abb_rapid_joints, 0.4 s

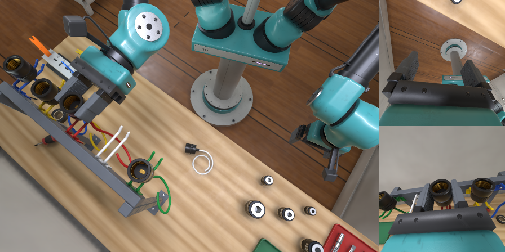R joints -6 20 99 -137 42 124, 756 -285 496, 93 -36 -7, -36 -93 0, 39. L joints -10 26 98 -22 62 13, 609 258 235, 0 0 -100, -15 -99 0, 94. Camera 840 -53 842, -29 -8 -95, -28 96 0
T_ROB_R: MoveAbsJ [-5.9,20.4,98.6,-136.5,41.5,124.1], vmax, fine, tool0;
T_ROB_R: g_MoveTo 38.7;
T_ROB_L: MoveAbsJ [-10.4,25.8,97.6,-22.4,62.4,13.1], vmax, fine, tool0;
T_ROB_L: g_MoveTo 94.0;

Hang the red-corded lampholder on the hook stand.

T_ROB_R: MoveAbsJ [-4.6,22.1,97.6,-138.8,41.3,126.2], vmax, fine, tool0;
T_ROB_R: g_MoveTo 0.1;
